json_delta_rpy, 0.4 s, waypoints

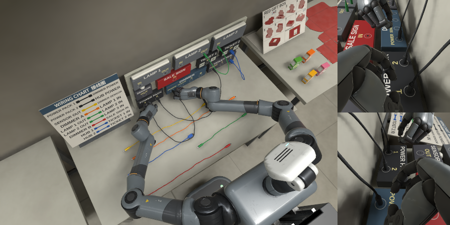R 704 -60 76, 79 5 -61, 11 97 23, 9, tips 17 29 108, 26 64 109, 6 44 75, -13 41 66. L 706 154 82, 77 -2 -63, -14 97 -21, 9, tips 17 -29 108, 26 -64 109, 6 -44 74, -13 -40 67. Base. Camera 128 351 1279, 37 -22 -90, -51 -86 0

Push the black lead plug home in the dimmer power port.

{"right": {"position": {"x": 9.1, "y": 6.0, "z": -7.6}, "thumb": {"thumb_x": -0.2, "thumb_y": -0.5, "thumb_z": -0.4}, "index": {"index_x": -0.3, "index_y": 0.0, "index_z": 0.0}, "middle": {"middle_x": 0.0, "middle_y": -0.1, "middle_z": 0.0}, "ring": {"ring_x": -0.2, "ring_y": 0.0, "ring_z": 0.1}}, "left": {"position": {"x": -0.2, "y": -0.1, "z": 0.2}, "thumb": {"thumb_x": -0.1, "thumb_y": 0.1, "thumb_z": 0.0}, "index": {"index_x": 0.4, "index_y": 0.1, "index_z": -0.1}, "middle": {"middle_x": 0.0, "middle_y": 0.2, "middle_z": -0.1}, "ring": {"ring_x": 0.0, "ring_y": -0.2, "ring_z": -0.1}}}
